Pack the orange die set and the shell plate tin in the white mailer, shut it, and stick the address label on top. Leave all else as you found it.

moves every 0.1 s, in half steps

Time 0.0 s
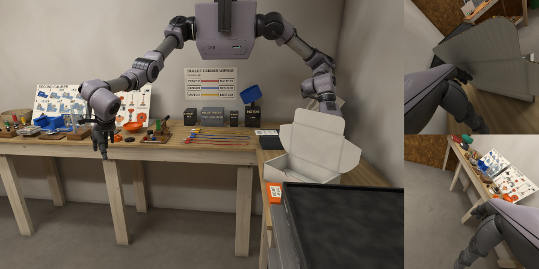C520 R405593462498600492446506584096t515488623i526605624m505606625r484606622l460602603e440526522 L619591484500600500515500599096t515512623i526395624m505394625r484394622l460398603e656532583

hold
R496502498498498504500 L504498496497500497500t500498500i500501500r500502500l500501501
R489506497495496510500 L512496489495498494500t500492502i500504501m500502500r500505500l501503502
R482512492492494518500 L523492481492496488500t500499500i500501500r500501500l500501500
R473516489489490527500 L535486473486494480500t500498501i500503501m500505500r500503500l500502501
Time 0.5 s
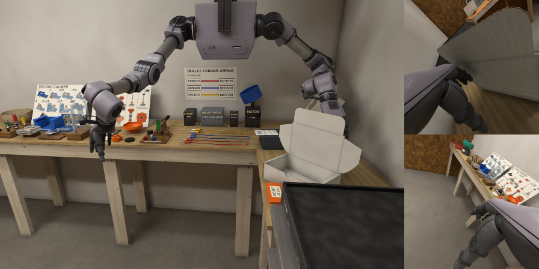C520 R401595461489599488442503581096t515488623i526605624m505606625r484606622l460602603e441529523 L623589481507600495513504599096t515508624i526397625m505396625r484396622l461401605e655533583

R466518485486486535500 L542480466481492474500t500497500i499505500m500505500r500505500l501503502
R461518482482482542500 L545474460480490470500m500505500
R462512478479478545500 L542462457478492465500t500495500i500505500m500505500r500505500l501504502
R470506477477476546500 L538454459477492464500t500495500i500505500m500505500r500505500l501502501
R479498478479474545500 L526444464478494463500t500493500i499506500m500507500r501508500l501505502
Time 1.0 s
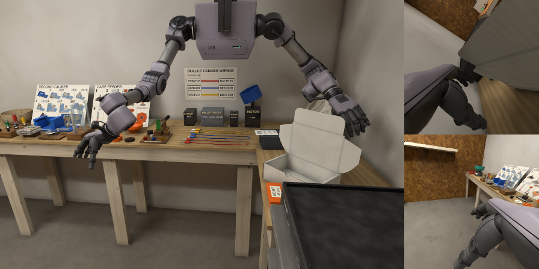C520 R391598455457584466428491569096t515488623i526605624m505606625r484606622l460602603e446541531 L635579470537590478509520597082t515501624i525406625m505404625r485405622l462406607e648542582

R486492477478474543500 L516436468480494464500t500495500r500505500
R496486476478470543500 L502426470481496466500t500494500i499506500m500507500r501506500l501506502
R506480478479468542500 L491420476484498468500t500492500i499508500m500508500r501507500l502507501
R516474482479466539500 L476420481485500476500t500490500i499510500m500510500r501510500l502509501
R527472482481464538500 L465424483488500481500t500489500i499511500m500511500r501511500l502510500
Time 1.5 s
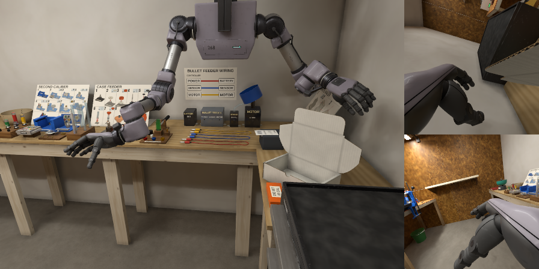C520 R392591447445555437417473549096t515488623i526605624m505606625r484606622l460602603e453554543 L634558462560572466514532594057t515489625i524418625m505417625r486417622l465418610e634555575

R537472487482464536500 L455434487488498487500t500490500i499511500m500511500r501511500l502510500
R546468490483462535500 L447444487487498493500t500492500i500505500m500505500r500505500l501504500
R558466497485458534500 L439462488489496497500t500498500i500504500m500505500r500504500l501504500
R568466502488456534500 L434478485489492500500t500497500
R568470508491460531500 L433494484489490503500t500493499i500505500
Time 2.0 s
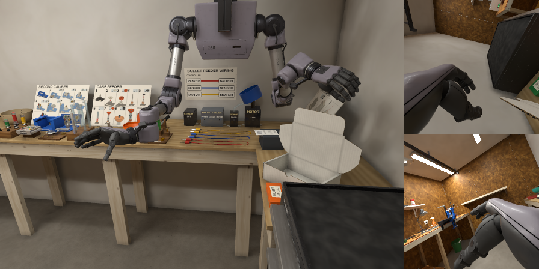C520 R407582445460531414416451521096t515488623i526605624m505606625r484606622l460602603e460564559 L618546458565566461511542590039t515481625i523427625m505427625r487426622l466426609e600569565

R565476510492464527500 L438504484491490503500t500499500i500501500
R553482510494472520500 L452508487494492503500t500501500
R538488508497480514500 L466508491497494503500t500502500i500498500
R520492503497488508500 L483504494
L493502498
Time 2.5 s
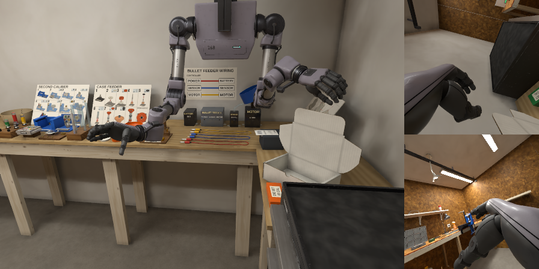C520 R418578447474523406421440507096t515488623i526605624m505606625r484606622l460602603e465567569 L609548456566566463505545589037t515479624i523427625m505427625r487426622l466426609e577569562

R503500500
hold
hold
B501498502
B502492507
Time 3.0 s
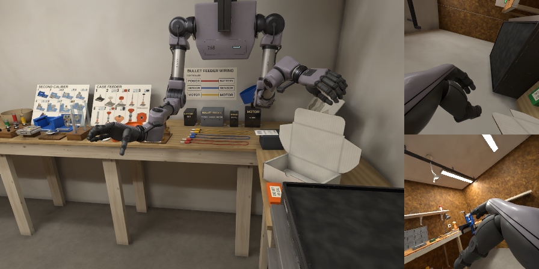C520 R419578446475523406420440507096t515488623i526605624m505606625r484606622l460602603e465568569 L609548456566566463505545589037t515479624i523427625m505427625r487426622l466426609e576569563

L499500499 B504484514
B507476522
B510469528
B512462534
B515455541
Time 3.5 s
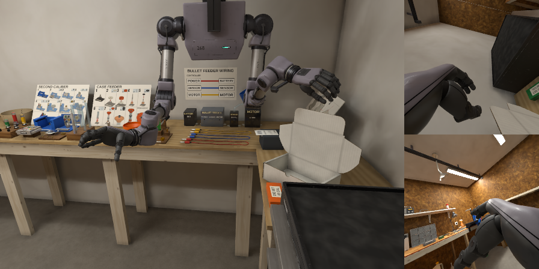C520 R417578432484523404420440499096t515488623i526605624m505606625r484606622l460602603e453567560 L605548462569566470496545589037t515479624i523427625m505427625r487426622l466426609e564569564

B517450546
B519445551
B520441554
B521438556
B522435559
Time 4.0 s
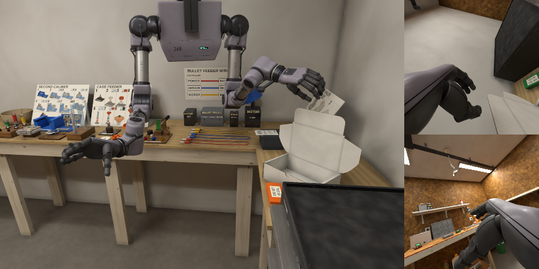C520 R419578405504523403422440483096t515488623i526605624m505606625r484606622l460602603e429567538 L597548472574566484478545586037t515479624i523427625m505427625r487426622l466426609e537569564

B523434561
B523435561
B523434561
B522437558
B521439556
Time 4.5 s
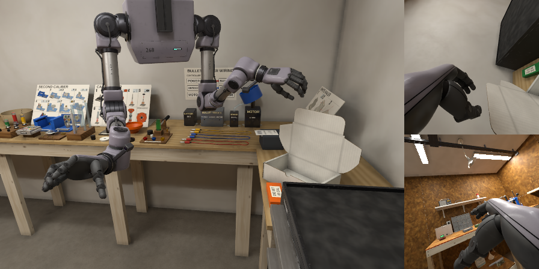C520 R428578375526523406428440465096t515488623i526605624m505606625r484606622l460602603e407567507 L586548481575566502459545579037t515479624i523427625m505427625r487426622l466426609e506569557

B519442554
B518446550
B517450546
B514457539
B512463534
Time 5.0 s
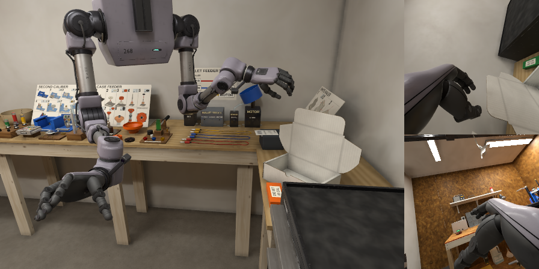C520 R439578353542523412435440453096t515488623i526605624m505606625r484606622l460602603e395567479 L576548486574566515445545571037t515479624i523427625m505427625r487427622l466426609e483569546

B510469528
B507477521
B504485514
B502492508
hold
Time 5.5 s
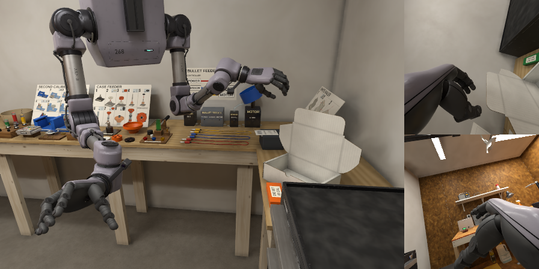C520 R444578347548523415439440449096t515488623i526605624m505606625r484606622l460602603e391567467 L572548487573566520441545567037t515479624i523427625m505427625r487427622l466426609e475569540

hold
hold
hold
hold
R500504500 L500504500
R500516500e500516500 L500516500e500516500
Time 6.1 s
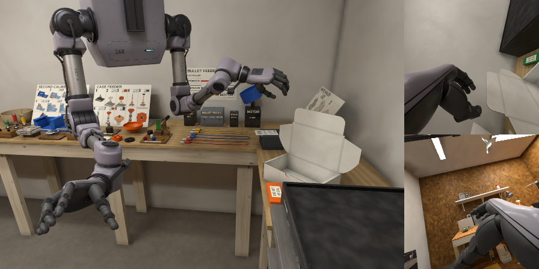C520 R444578347548523415439440449096t515488623i526605624m505606625r484606622l460602603e391567467 L572548487573566520441545567037t515479624i523427625m505427625r487427622l466426609e475569541

R500532500e500534500 L500532500e501534499
R500546500e500544500 L500546500e499544501
R500552500e504542499 L500552500e498542507
R500548500e503542500 L500548500e498542504
R501542501e501540501 L500540500e500540500
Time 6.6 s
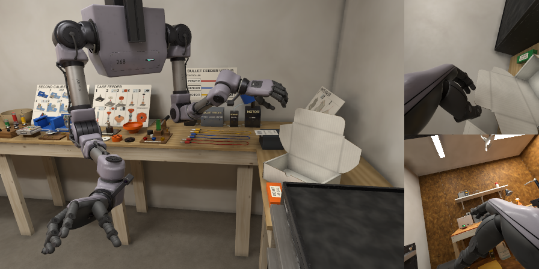C520 R444590347548523415439440449096t515488623i526605624m505606625r484606622l460602603e392578467 L572560487573566520441545567037t515479624i523427625m505427625r487427622l466426609e474580541

R500540500e500540500 L500540500e500540500
R500540500e500540500 L500540500e500542500
R500540500e500540500 L500540500e500540500
R500538500e500540500 L500538500e500540500
R500530500e496540501 L500530500e503540494
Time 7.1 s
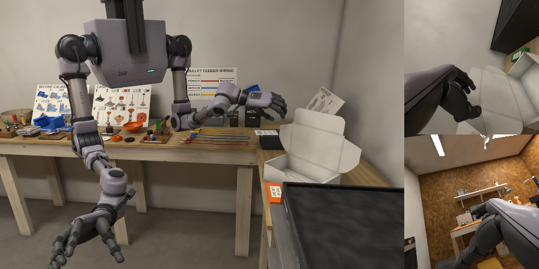C520 R444600347548523415438440449096t515488623i526605624m505606625r484606622l460602603e392589467 L572570487573566520441545567037t515479624i523427625m505427625r487427622l466426609e474591541

R500518500e494532500 L500516500e503530492
hold
hold
hold
hold
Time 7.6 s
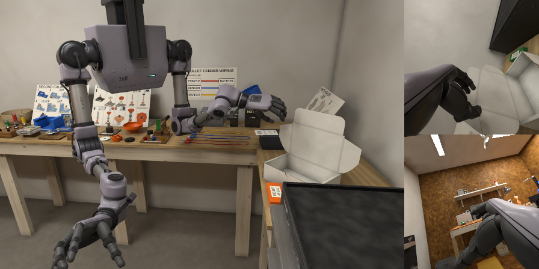C520 R444603347548523415438440449096t515488623i526605624m505606625r484606622l460602603e391593467 L572573487573566520441545567037t515479624i523427625m505427625r487427622l466426609e475595540

R500500500
R503498500500498500500
R511496503499492501500
R528492509497482506500
R545486518495472510500
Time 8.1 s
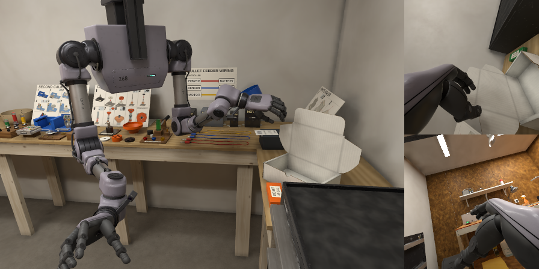C520 R448602349555523420445437445096t515488623i526605624m505606625r484606622l460602603e391593467 L572573487573566520441545567037t515479624i523427625m505427625r487427622l466426609e475595540

R559482527494462511500
R568484540495452515500
R574490552497448520500
R569496564498446524500
R562504571499446525500
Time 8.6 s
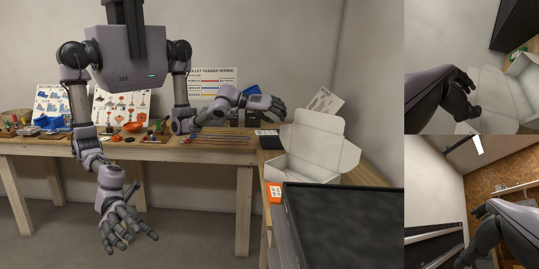C520 R468600363580533450487429431096t515488623i526605624m505606625r484606622l460602603e388594471 L572573487573566520441545567037t515479624i523427625m505427625r487427622l466426609e475595540

R553512576502446528500
R538518575506452527500
R524520566505460526500
R513520554504470521500
R509516541504478516500
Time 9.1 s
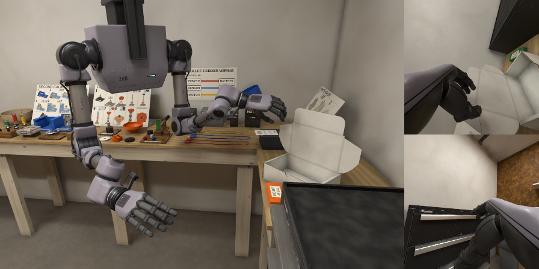C520 R476605382582554482528433431096t515488623i526605624m505606625r484606622l460602603e386595475 L572573487573566520441545567037t515479624i523427625m505427625r487427622l466426609e475595540

R504510524504486510500
R501506510
hold
R500500500
hold
L500502500
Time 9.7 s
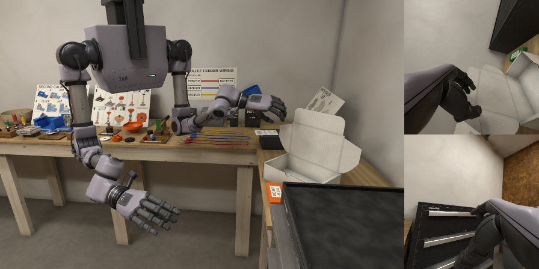C520 R476607384581556486533435432096t515488623i526605624m505606625r484606622l460602603e386595476 L572573487573566520441545567037t515479624i523427625m505427625r487427622l466426609e475595540

R494494503497500503500 L500506500501500501500
R486488505493500507500 L501514499506500503500
R473478509488502514500 L503526494510502505500
R461466512484504518500 L504536493513504507500
R449454516480508522500 L506546492515504510500
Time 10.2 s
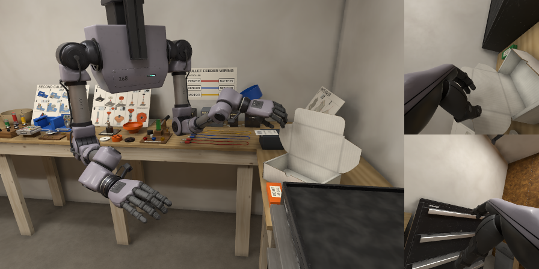C520 R468600386574564478540432438096t515488623i526605624m505606625r484606622l460602603e383596480 L573580486570567524440536572037t515479624i523427625m505427625r487427622l466426609e475595541

R440448515477512525500 L505550490519504512500
R436442517478516523500 L503554492521506513500
R432440515480518522500 L502556493519506515500
R430438516481520521500 L502558496521506513500
R429434515480520519500 L499558496521506513500
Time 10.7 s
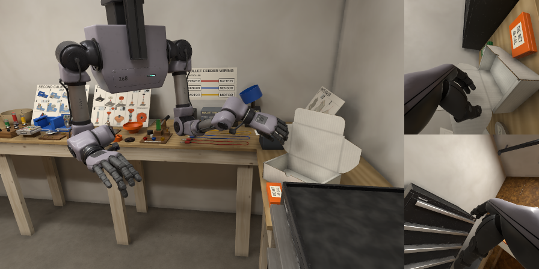C520 R449584390554571454545430444096t515488623i526605624m505606625r484606622l460602603e376596490 L574596485563570534441514580037t515479624i523427625m505427625r487427622l466426609e478595540

R434440515484520515500 L500550497518506513500
R446452513487518512500 L500542500515506510500
R462464509491514508500 L500532500513504507500
R476478506494508505500 L500522500508502506500
R487488501
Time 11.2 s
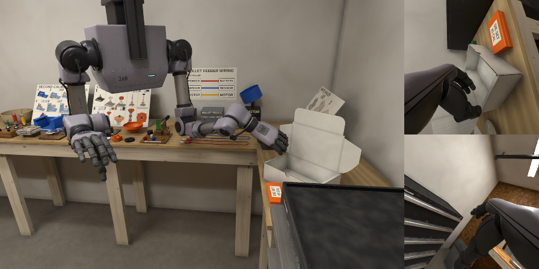C520 R437574392541570442544429446096t515488623i526605624m505606625r484606622l460602603e373595496 L574605485559571540444500583037t515479624i523427625m505427625r487427622l466426609e479594539

R496496501499502501500 L500502500
hold
hold
L501510501
L503520503t500499500i500502500m500502500r500502500l500501500
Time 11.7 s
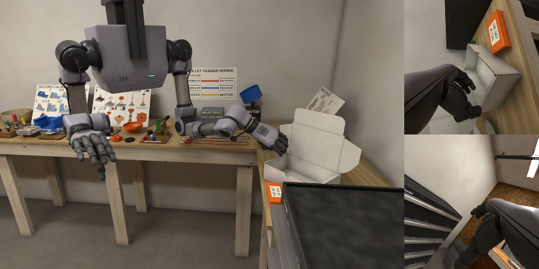C520 R437574392541570441544429446096t515488623i526605624m505606625r484606622l460602603e373595496 L574606485558571540444500583037t515479624i523427625m505427625r487427622l466426609e479595539

L503532503500498500500t500498500m500501500r500503500l501503500
L504540502t500491498i500505499m500502499r501506500l501506500
L501542501t500498500i500503500m500503500r500502500l500502500
L501540501t500497500i500504500m500505500r500504500l501503500
L500532500i500503500r500505500l501505500
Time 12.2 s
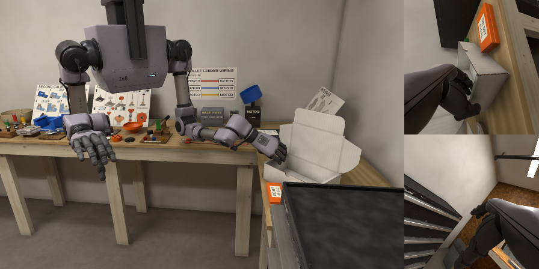C520 R437574392541570441544429446096t515488623i526605624m505606625r484606622l460602603e373595496 L574617486558571541443500582027t515474624i522432625m505432625r487432622l467431609e479595542

L500522500t500496501i500505500m500505500
L500514500t500494500i500504500m500505500r500505500l501505500
L500508500t500497500i500504500m500505500r500505500l501505500
Lt500496500i500505500m500505500
L500500500500498500500t500497500m500504500
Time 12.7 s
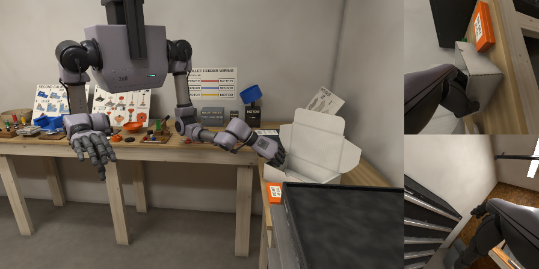C520 R437574392541570441544429446096t515488623i526605624m505606625r484606622l460602603e373595496 L574620486558571541443500582015t515469624i522439625m505439625r488440622l469439610e479595543

Lt500497500i500505500m500504500r500503500l500502500
Lt500496500i500504500m500504500r500504500l501503500
Lt500496500
Lt500496500i500502500
Lt501492497i500505498m500502499r500504500l501504500
Lt502483493i499509496m500504497r500503499l501504500
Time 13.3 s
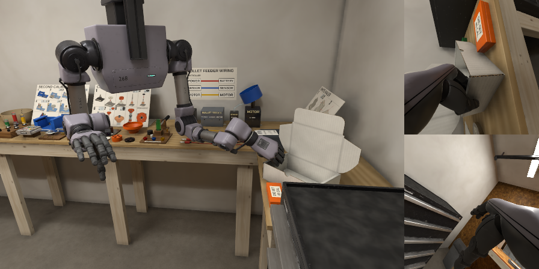C520 R437574392541570441544429446096t515488623i526605624m505606625r484606622l460602603e373595496 L574619486558571541442500582007t515465625i521443625m505443626r488443622l470443610e479595543

Lt502478490i499512495m500506497r500504498
Lt502477490m500506497r500505498
Lt502478491i499512495r500504498l500501500
hold
hold
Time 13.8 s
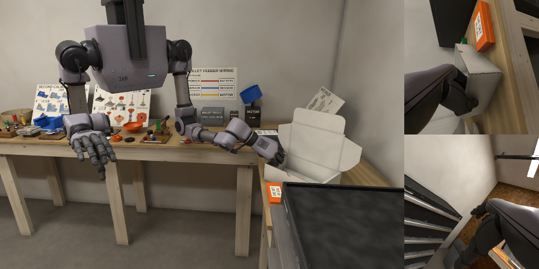C520 R437574392541570441544429446096t515488623i526605624m505606625r484606622l460602603e373595496 L574620486558571541442500582005t515463623i521444625m505444625r488444622l471447610e479595543

hold
L507498504500504500500
L512498510500510500500
L522498518500516500500
L530498523500524500500
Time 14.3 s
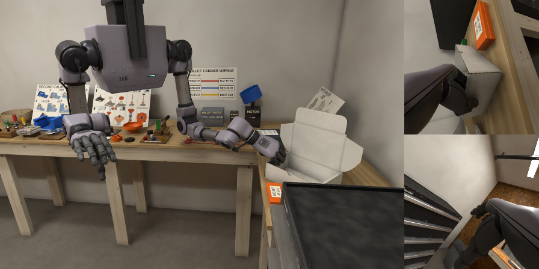C520 R437574392541570441544429446096t515488623i526605624m505606625r484606622l460602603e373595496 L577619487560571537448500586005t515463623i521444625m505444625r488444621l471447610e482595547

L543498528500530500500
L550498533500536500500
L560498537499544501500
R500500500 L565498537499546501500
L563500531499544499500
